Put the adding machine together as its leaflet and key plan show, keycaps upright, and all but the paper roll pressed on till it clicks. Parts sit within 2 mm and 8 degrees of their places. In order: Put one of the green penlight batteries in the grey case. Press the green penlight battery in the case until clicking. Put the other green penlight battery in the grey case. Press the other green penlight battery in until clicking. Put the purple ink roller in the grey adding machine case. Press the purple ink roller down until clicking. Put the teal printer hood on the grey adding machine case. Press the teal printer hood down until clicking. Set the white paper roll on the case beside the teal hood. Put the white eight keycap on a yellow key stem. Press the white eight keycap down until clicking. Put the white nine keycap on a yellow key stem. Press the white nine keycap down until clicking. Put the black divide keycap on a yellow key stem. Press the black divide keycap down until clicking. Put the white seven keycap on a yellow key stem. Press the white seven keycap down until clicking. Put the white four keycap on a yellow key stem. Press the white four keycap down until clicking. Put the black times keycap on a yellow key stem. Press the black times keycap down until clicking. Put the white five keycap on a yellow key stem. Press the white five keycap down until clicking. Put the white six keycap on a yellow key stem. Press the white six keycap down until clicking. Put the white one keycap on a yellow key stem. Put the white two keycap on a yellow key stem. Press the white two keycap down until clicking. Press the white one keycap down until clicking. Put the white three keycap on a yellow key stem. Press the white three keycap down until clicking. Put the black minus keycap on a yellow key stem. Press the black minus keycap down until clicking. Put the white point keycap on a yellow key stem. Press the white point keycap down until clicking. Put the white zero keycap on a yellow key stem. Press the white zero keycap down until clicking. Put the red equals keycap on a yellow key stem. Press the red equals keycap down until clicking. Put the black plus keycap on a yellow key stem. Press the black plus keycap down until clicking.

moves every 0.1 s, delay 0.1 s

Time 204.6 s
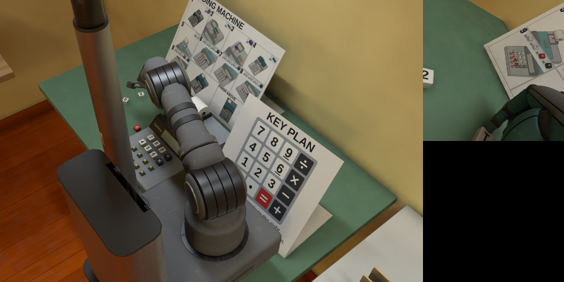C549 R467771536500600500537500593006t513525604i514551605m505537559e479678450

R494467490500481500500
R489459482500468500500
R485459473500457500500t501510497m500500498
R483465467499451500500
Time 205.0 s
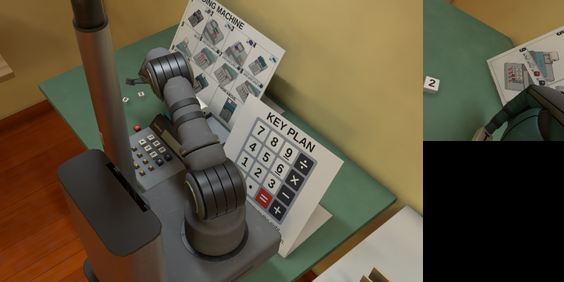C549 R465762533500600500518500598006t513525604i513551605m505537556e482667447

R482473462499449501500
R481476457499448501500m500500498
R480480450500448501500
R480483444500448501500
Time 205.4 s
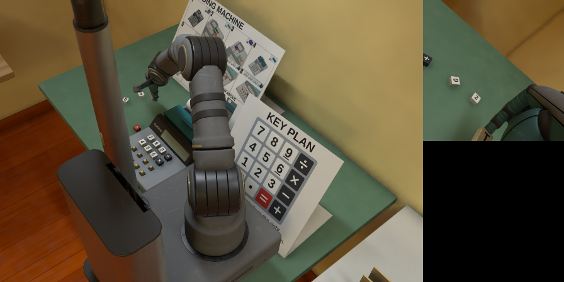C549 R458752520501600499458501591006t513525604i513551605m506537554e502655445

R483491441500448502500
R486498442500448502500
R490505448499447502500
R492511456499447501500
